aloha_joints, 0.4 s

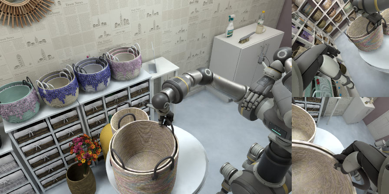R joints -28 147 45 61 121 -112 169, 669 -346 1128, 22 7 -97, -88 -42 -23, 7, tips 13 27 104, 18 48 107, 3 46 104, -10 43 102, -24 43 92. L joints 160 10 -66 93 103 -115 89, 429 -62 1352, 0 0 -100, -100 0 0, 81, tips 13 10 103, 18 -89 104, 3 -90 105, -11 -90 102, -24 -88 86. Torso joints 173. Camera 1154 306 1935, -41 -67 -61, -84 54 -3
[2.797, 0.173, -1.145, 1.630, 1.793, -2.006, 1.546, 1.00, 0.013, 0.010, 0.103, 0.018, -0.089, 0.104, 0.003, -0.090, 0.105, -0.011, -0.090, 0.102, -0.024, -0.088, 0.086, -0.492, 2.560, 0.781, 1.064, 2.117, -1.953, 2.944, 0.09, 0.013, 0.027, 0.104, 0.018, 0.048, 0.107, 0.003, 0.046, 0.104, -0.010, 0.043, 0.102, -0.024, 0.043, 0.092, 0.173]

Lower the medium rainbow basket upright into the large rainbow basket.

[2.798, 0.173, -1.145, 1.630, 1.793, -2.007, 1.546, 1.00, 0.013, 0.010, 0.103, 0.018, -0.089, 0.104, 0.003, -0.089, 0.105, -0.011, -0.090, 0.102, -0.024, -0.088, 0.086, -0.489, 2.559, 0.782, 1.068, 2.116, -1.951, 2.946, 0.35, 0.013, 0.019, 0.105, 0.018, 0.060, 0.105, 0.003, 0.059, 0.105, -0.010, 0.059, 0.102, -0.024, 0.060, 0.092, 0.173]
